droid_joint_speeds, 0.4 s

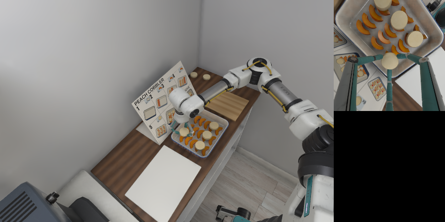R joints 97 48 -98 110 89 -90 -37, 567 -229 76, -2 -10 -100, -17 98 -9, 48, tips 0 -28 199, 27 16 199, -27 16 199. Torso joints 346. Base. Camera 301 316 989, 36 -53 -77, -87 -48 -7

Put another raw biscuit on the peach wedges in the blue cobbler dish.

[-0.01, 0.00, 0.00, 0.00, -0.01, 0.00, 0.00, 0.81, 0.000, 0.000, 0.000, 0.000, 0.000, 0.000, 0.000, 0.000, 0.000, 0.000, 0.000, 0.000, 0.000]
